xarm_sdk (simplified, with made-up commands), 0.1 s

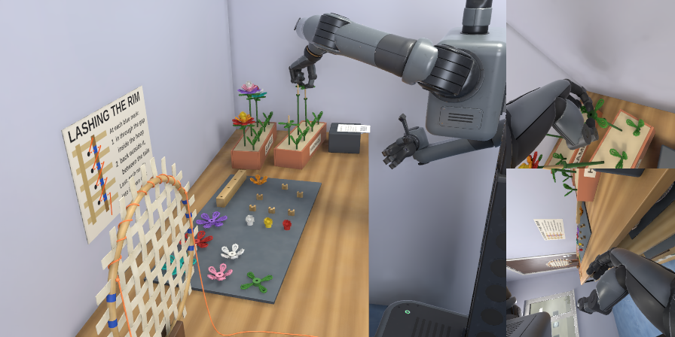R 217 -57 941, -34 83 44, 64 55 -53, 50, tips 17 13 124, 27 79 125, 6 80 125, -16 80 121. L 601 -187 1070, 0 0 -100, -94 35 0, 4, tips 17 -31 107, 25 -58 108, 6 -45 64, -14 -43 56. Base. Camera -26 1328 1491, 45 -79 -41, -88 -47 -5
right.set_servo_cartesian([217.3, -56.6, 941.0, -50.6, -46.3, -8.3])
right.set_gripper_position(443)
right.move_thumb(17.2, 13.4, 123.8)
right.move_index(26.5, 79.5, 124.8)
right.move_middle(5.6, 80.2, 124.7)
right.move_ring(-15.6, 80.3, 121.2)
left.set_servo_cartesian([600.9, -187.4, 1069.9, 179.9, 0.1, -110.6])
left.set_gripper_position(33)
left.move_thumb(16.9, -31.1, 107.2)
left.move_index(24.9, -57.8, 108.4)
left.move_middle(5.6, -44.8, 63.5)
left.move_ring(-13.6, -43.1, 56.1)
base.move(0.0, 0.0, 0.0)

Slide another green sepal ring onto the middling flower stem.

right.set_servo_cartesian([217.4, -56.8, 941.0, -50.5, -46.3, -8.3])
right.set_gripper_position(445)
right.move_thumb(17.2, 12.8, 123.8)
right.move_index(26.6, 79.0, 124.8)
right.move_middle(5.6, 80.7, 124.7)
right.move_ring(-15.9, 79.8, 121.1)
left.set_servo_cartesian([601.0, -187.6, 1067.8, 179.9, 0.1, -110.6])
left.set_gripper_position(0)
left.move_thumb(18.4, -36.5, 105.6)
left.move_index(24.9, -52.0, 105.0)
left.move_middle(5.6, -44.8, 63.4)
left.move_ring(-13.5, -43.1, 56.0)
